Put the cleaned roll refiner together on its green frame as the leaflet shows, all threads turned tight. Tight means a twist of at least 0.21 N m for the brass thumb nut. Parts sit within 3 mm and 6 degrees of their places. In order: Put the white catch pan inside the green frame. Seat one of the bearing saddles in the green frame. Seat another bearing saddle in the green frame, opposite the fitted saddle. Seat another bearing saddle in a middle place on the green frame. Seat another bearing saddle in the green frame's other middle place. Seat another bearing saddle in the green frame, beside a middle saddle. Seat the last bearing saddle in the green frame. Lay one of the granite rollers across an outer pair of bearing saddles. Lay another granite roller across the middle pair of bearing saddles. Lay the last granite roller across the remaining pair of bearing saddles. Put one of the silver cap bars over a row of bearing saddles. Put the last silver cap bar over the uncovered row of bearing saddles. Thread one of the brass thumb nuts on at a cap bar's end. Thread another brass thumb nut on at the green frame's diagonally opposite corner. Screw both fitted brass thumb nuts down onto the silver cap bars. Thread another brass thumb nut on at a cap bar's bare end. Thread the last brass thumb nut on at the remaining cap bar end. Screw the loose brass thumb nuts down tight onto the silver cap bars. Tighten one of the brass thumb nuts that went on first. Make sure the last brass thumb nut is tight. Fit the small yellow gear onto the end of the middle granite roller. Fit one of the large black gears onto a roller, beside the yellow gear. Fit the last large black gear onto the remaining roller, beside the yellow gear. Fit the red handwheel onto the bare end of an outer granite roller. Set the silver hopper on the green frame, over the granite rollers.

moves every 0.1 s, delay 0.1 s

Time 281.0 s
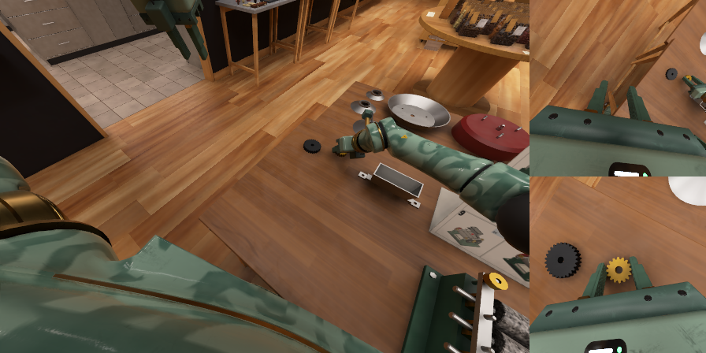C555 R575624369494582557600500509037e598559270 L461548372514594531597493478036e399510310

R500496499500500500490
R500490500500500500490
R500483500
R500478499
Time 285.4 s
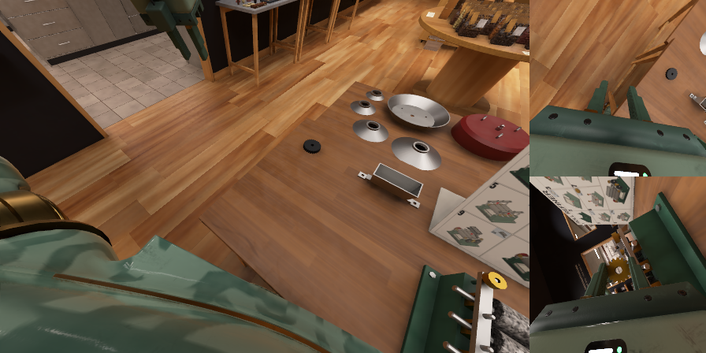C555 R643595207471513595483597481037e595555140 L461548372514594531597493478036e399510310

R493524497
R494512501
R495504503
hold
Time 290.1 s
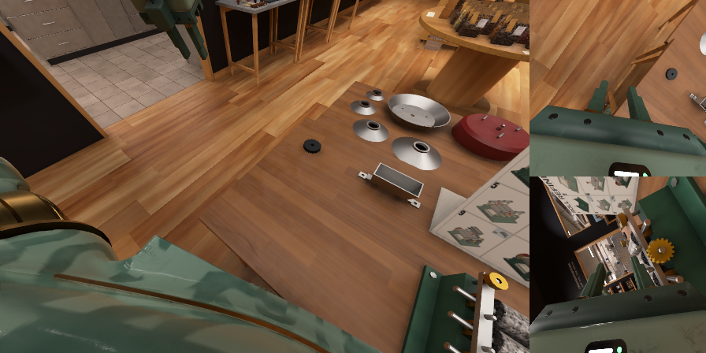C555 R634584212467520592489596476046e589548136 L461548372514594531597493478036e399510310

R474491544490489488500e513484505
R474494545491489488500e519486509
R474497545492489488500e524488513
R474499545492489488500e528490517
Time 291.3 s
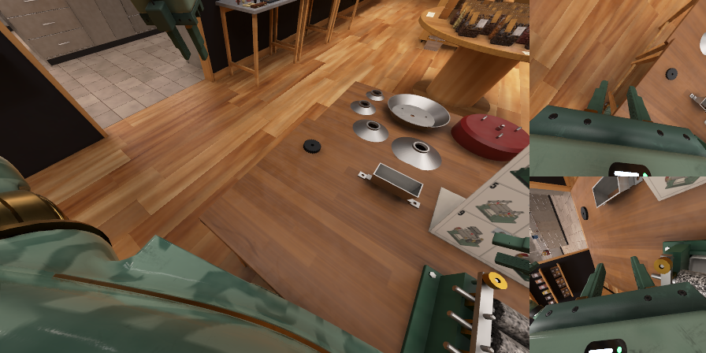C555 R603583272454568557558571461046e626537169 L461548372513594531597493478036e399510310

R480507549503488486500
R480506549504489487500
R479505549505490487500
R479503550506490486500
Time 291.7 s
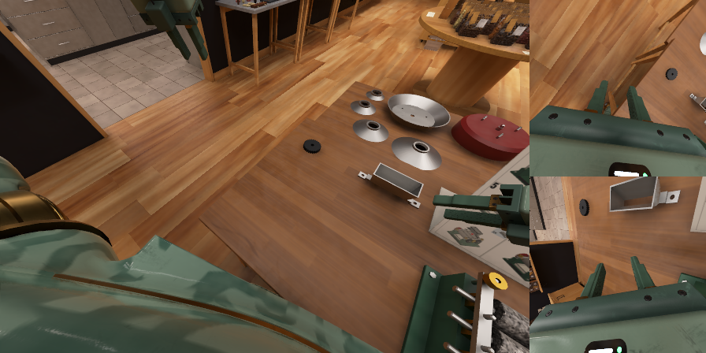C555 R594586293458575551577559476046e635541196 L461548372513594531597493478036e399510310

R479501550507491486500
R478499550508492487500e493497557
R478498549509492487500
R478496549509492486500
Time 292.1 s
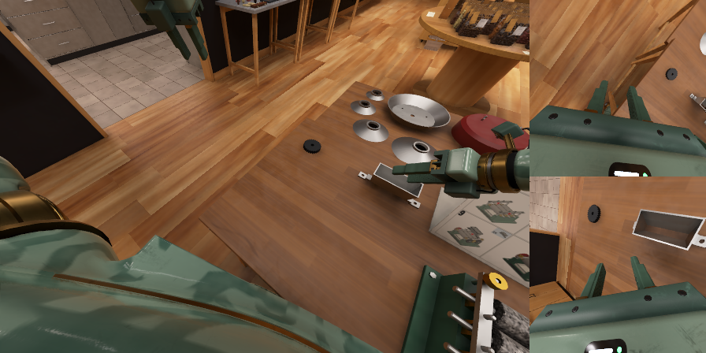C555 R584587315466578553590544493046e634542221 L461548372513594531597493478036e399510310

R477496549509493486500
R476497549510494486500
R476498549510493486500
R475502548510493486500
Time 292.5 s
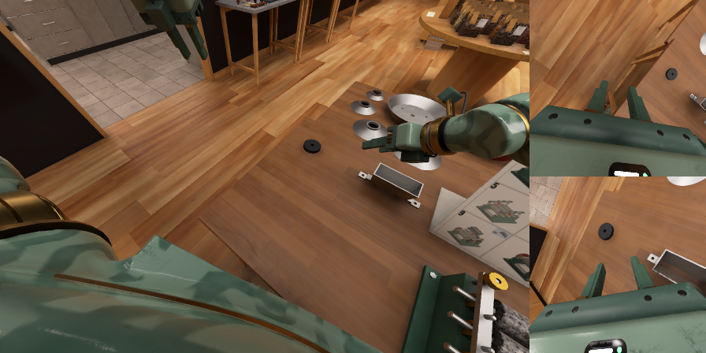C555 R572585339476576561597522511046e624540248 L461548372513594531597493478036e399510310

R475509547510493486500
R475517543509495488500
R476524537506497492500e468512531
R478531531503498496500e468516527
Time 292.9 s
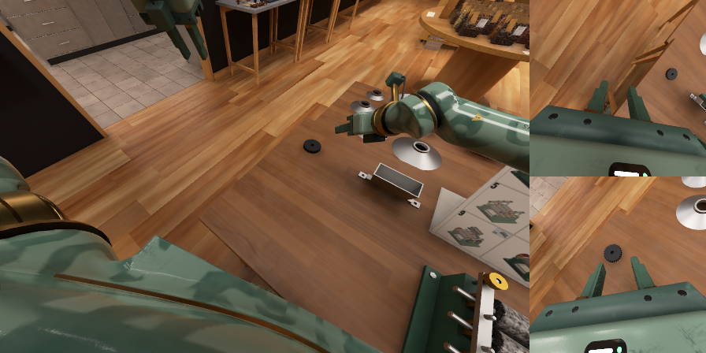C555 R562589357482572567598505521046e613543261 L461548372513594531597493478036e399510310

R480536527
R483535521
R487528515
R493518509
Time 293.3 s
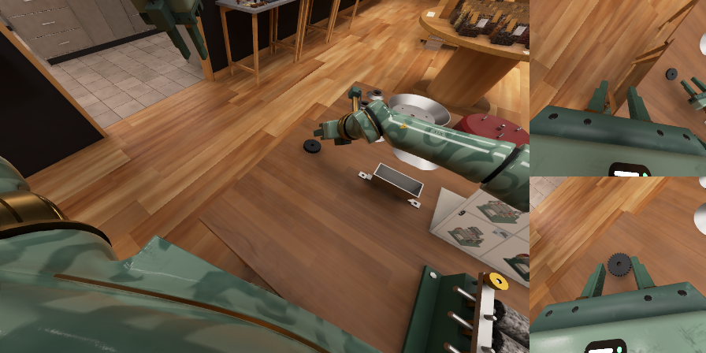C555 R552603369483571569597501523046e600551271 L461548372513594531597493478036e399510310

R498509505
R500504502
R500501501
R500500500
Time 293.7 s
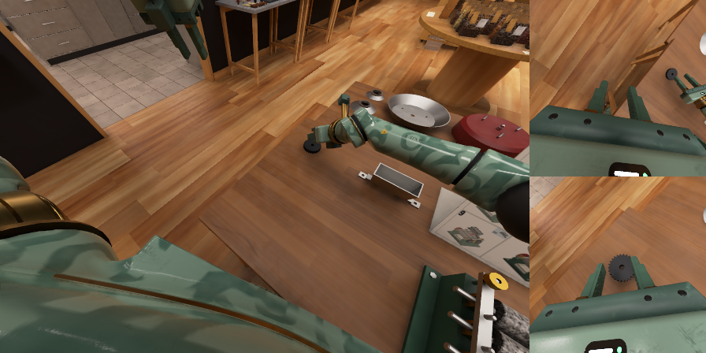C555 R550609372483571569597501523046e595555273 L461548372514594531597493478036e399510310

hold
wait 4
R499499499
hold
hold
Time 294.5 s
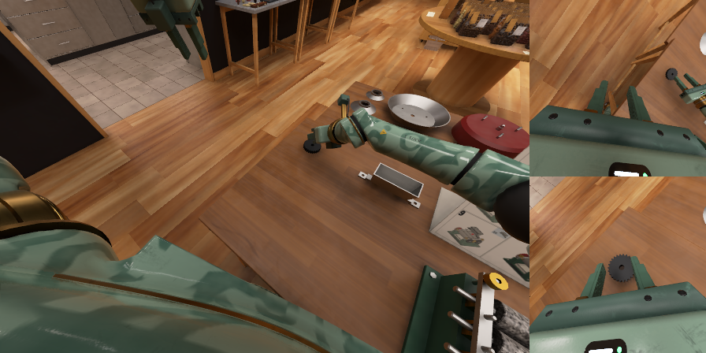C555 R550609372484571569597501523046e595555273 L461548372514594531597493478036e399510310

hold
R500508502500500499534
R500518505
R500525506
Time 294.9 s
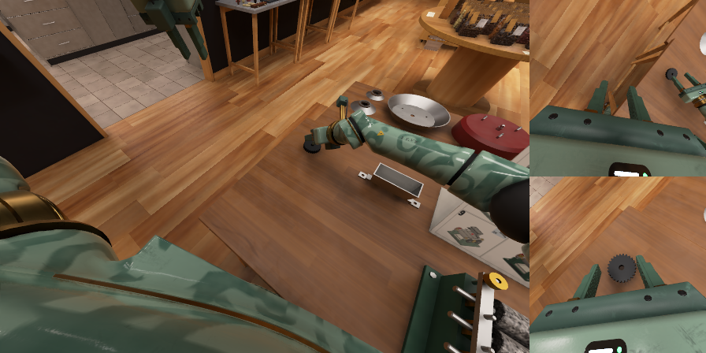C555 R549611372484571569597500523077e594555274 L461548372514594531597493478036e399510310

R499526506
R499522504
R499515503
R500508502
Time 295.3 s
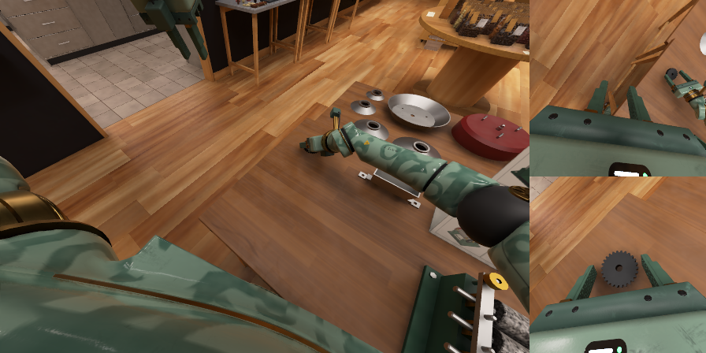C555 R549622375484571569597500523080e588562274 L461548372514594531597493478036e399510310

R500502500
hold
hold
R500499500501500500460
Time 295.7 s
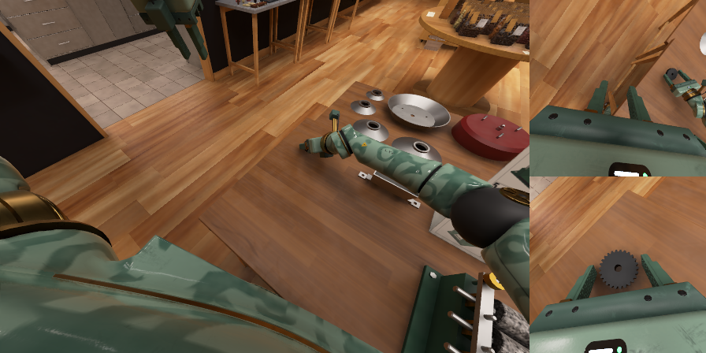C555 R549623375484571569597500523080e587563275 L461548372514594531597493478036e399510310

R500499500501500500460
R500500499500500500460
R500500499500500500490
R500498499500500500490
R500493499500500500490
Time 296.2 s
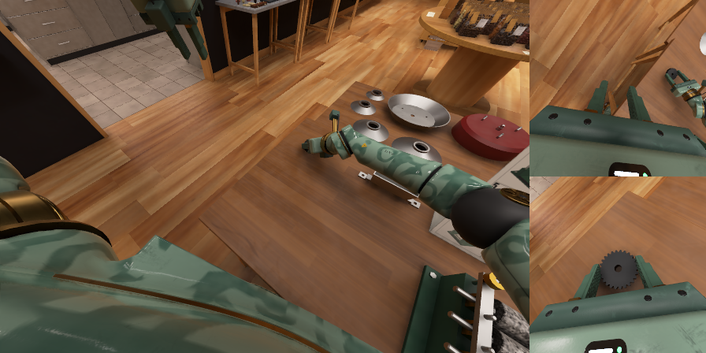C555 R549623375484570569597499523061e587563274 L461548372514594531597493478036e399510310

R500486500
R500480500
R500478500
R500485499
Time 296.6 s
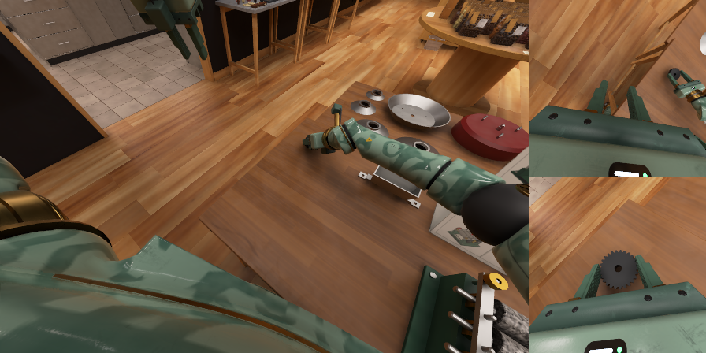C555 R549617375484570569597499523061e589561275 L461548372514594531597493478036e399510310

hold
hold
R500500500
R500498499
R499488496
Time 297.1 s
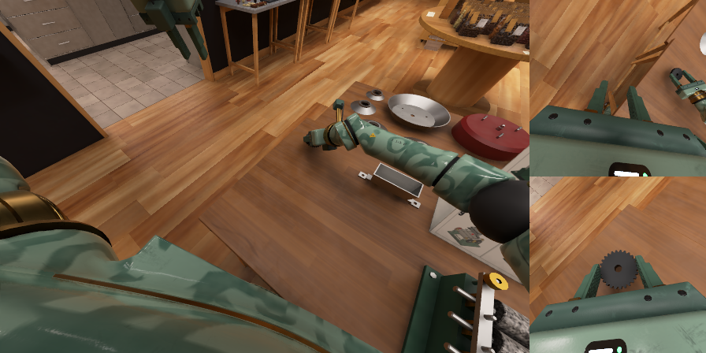C555 R549614375484570569597499523061e590559275 L461548372514594531597493478036e399510310

R498475492
R498464487e516474498
R497456484e518469496
R497453483499500500500
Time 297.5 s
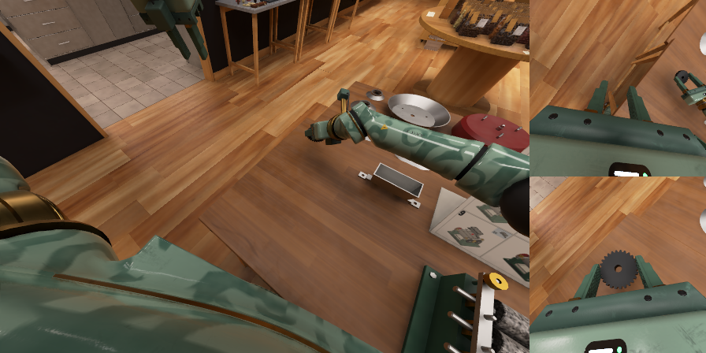C555 R548602371484570570597499523061e595552274 L461548372514594531597493478036e399510310

R497454484
R498461486
R498470489
R499483494
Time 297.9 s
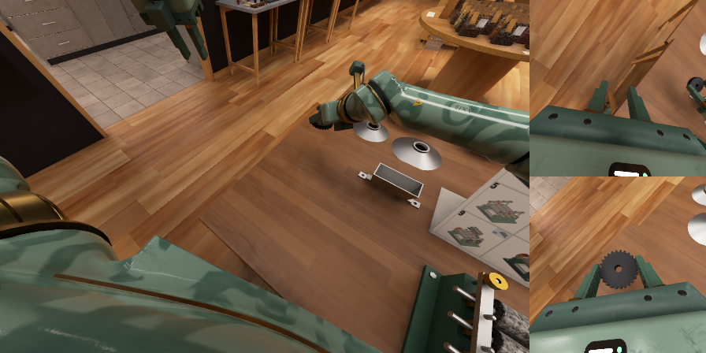C555 R547585365484570569597499523061e601540271 L461548372514594531597493478036e399510310

hold
hold
hold
hold
B499497495
